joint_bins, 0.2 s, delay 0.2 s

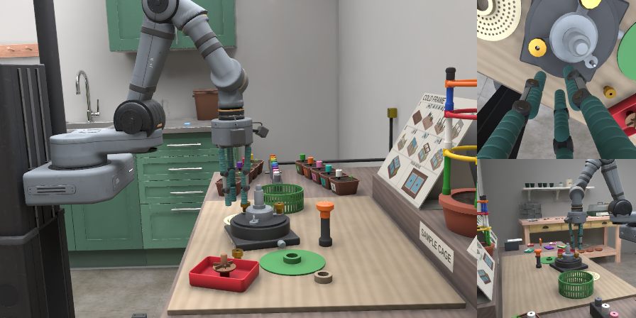R joints -9 20 10 138 -9 36 85, 449 -19 121, 0 0 -100, 97 -25 0, 31. Torso joints 744. Base. Camera 514 -1223 439, -4 98 -18, 100 4 -4

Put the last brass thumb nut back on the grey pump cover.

150 125 143 123 130 118 87 67 128 128 128 128
